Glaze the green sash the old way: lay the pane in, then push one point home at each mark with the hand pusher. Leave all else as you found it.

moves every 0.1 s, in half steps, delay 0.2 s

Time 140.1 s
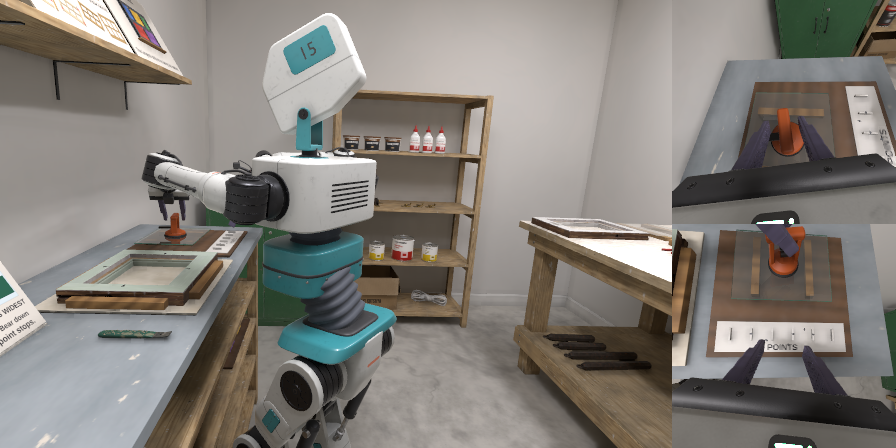C512 R410583619458591504508500600070e510521638 L353580620485576563597500524052e391525508

L500500500500500500460
L500500500500500500460
hold
L500500500500500500460
L498502501500500500478
hold
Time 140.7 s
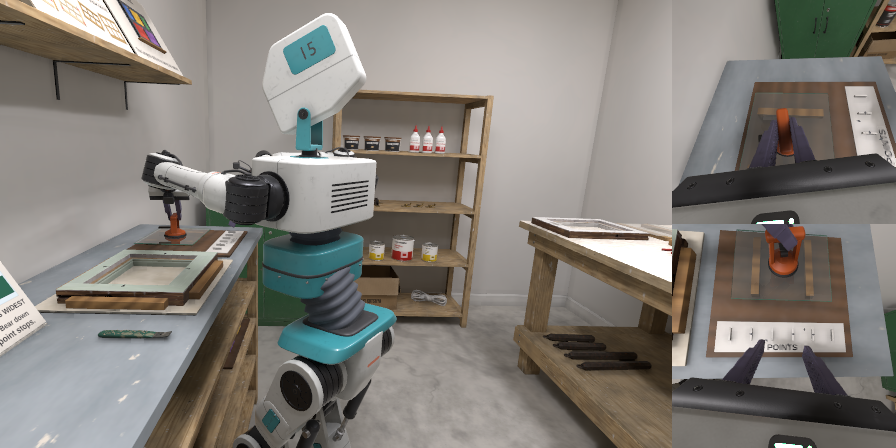C512 R410583619458591504508500600070e510521638 L353580620485576563597500524021e391525508

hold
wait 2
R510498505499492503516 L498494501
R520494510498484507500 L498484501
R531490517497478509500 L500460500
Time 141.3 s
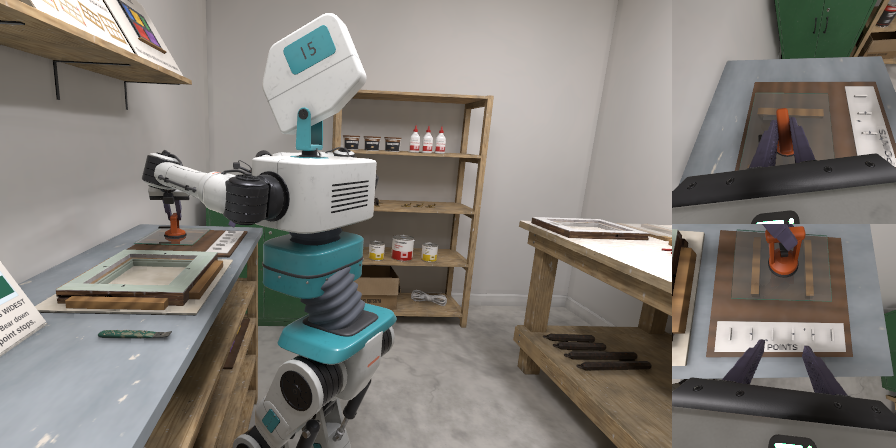C512 R410583619457590502506500600070e512521639 L353580620485577563597500523021e391525508

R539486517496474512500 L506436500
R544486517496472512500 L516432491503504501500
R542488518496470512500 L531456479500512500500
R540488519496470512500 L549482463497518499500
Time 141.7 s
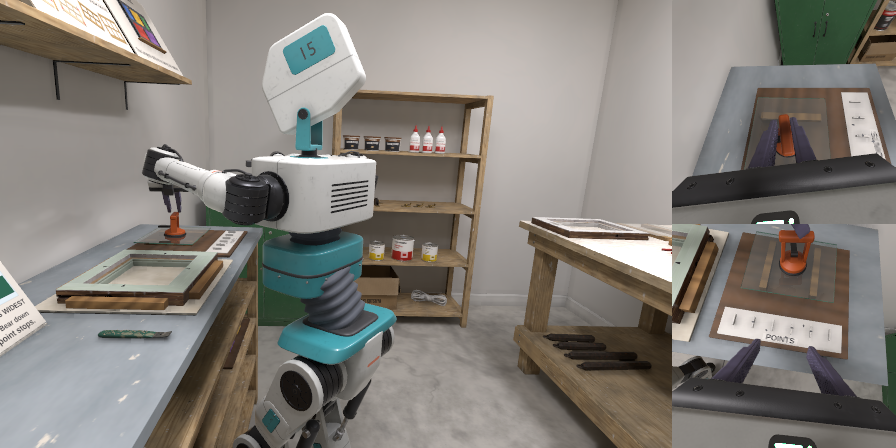C512 R419580623450586491487503599086e526526640 L354569619485576563597501522018e391519506

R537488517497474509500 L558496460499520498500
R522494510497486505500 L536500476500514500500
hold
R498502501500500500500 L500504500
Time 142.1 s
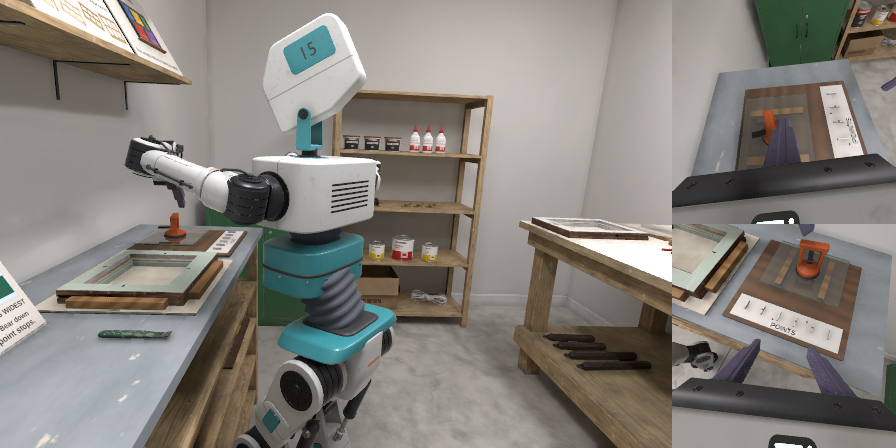C512 R426578627447582480469504595086e537529639 L364566612492576564599501511000e386516496

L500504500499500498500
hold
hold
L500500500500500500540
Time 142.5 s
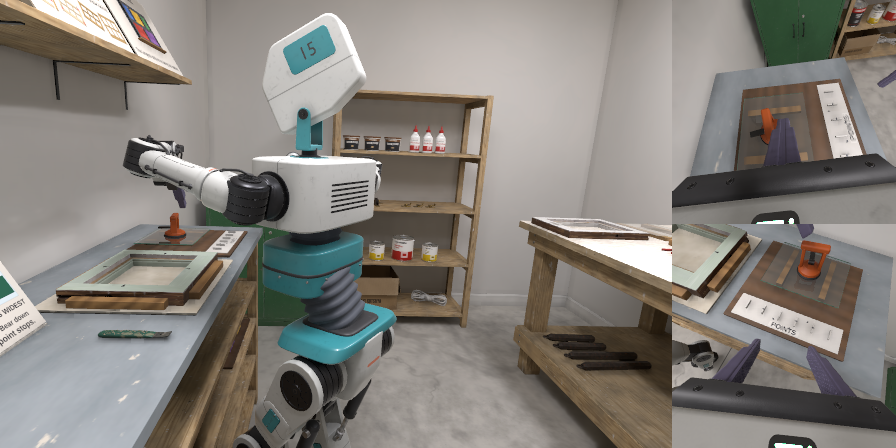C512 R426578627447582480469504595086e537529639 L364566612493576564599500510000e386516496

L500500500500500500540
L500500500500500500540
L500500500500500500539
hold
hold
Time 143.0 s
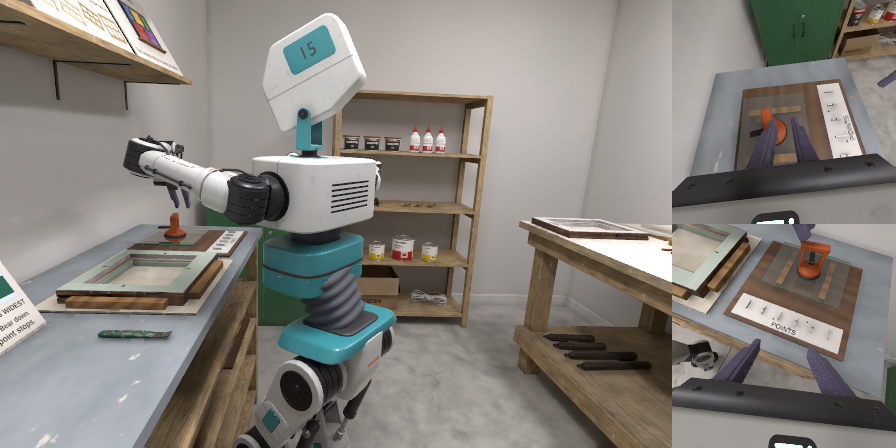C512 R426578627447582480469504595086e537529639 L364566612493576564600500510045e386516496

L494500502500498500500
L484504507500494500500
L473508515500490500500
L463510521500484500500
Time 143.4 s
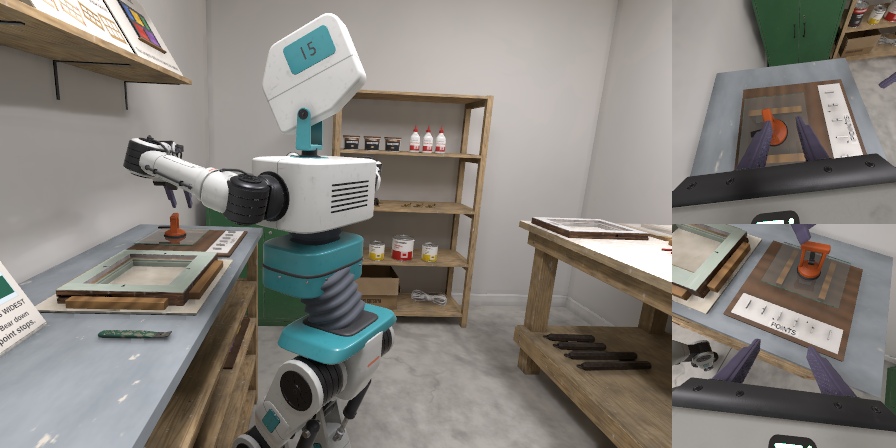C512 R426578627447582480469504595086e537529639 L362567613492576564599500512044e387516497

L461516521500484500500
L468524519500488500500
L480532515500492500500
L489540512501496502500
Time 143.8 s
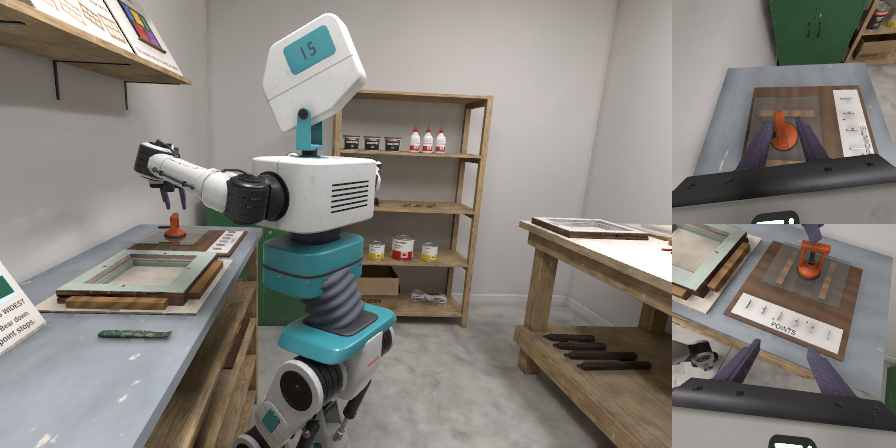C512 R426578627447582480469504595086e537529639 L355570617486577563597499522044e390520505

L494542508
L498534507
L499520504
L501508502
